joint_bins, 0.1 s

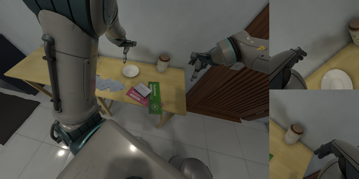R joints 146 19 44 101 102 46 -146, 564 0 1012, 0 0 -100, 94 34 0, 93, tips 15 -10 122, 24 103 119, 6 105 123, -9 32 78, -18 32 71. L joints 158 -4 -30 113 63 -22 -45, 530 391 953, 1 -2 -100, -93 -36 0, 93, tips 15 37 105, 21 -130 99, 4 -132 103, -13 -133 100, -32 -124 77. Torso joints 728. Camera 107 40 1371, 44 31 -84, 58 -82 0

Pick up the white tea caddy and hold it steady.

128 128 128 128 128 128 128 255 128 128 128 128 128 128 128 128 128 128 128 128 128 128 128 121 141 144 126 126 153 120 255 128 128 128 128 128 128 128 128 128 128 128 128 128 128 128 128
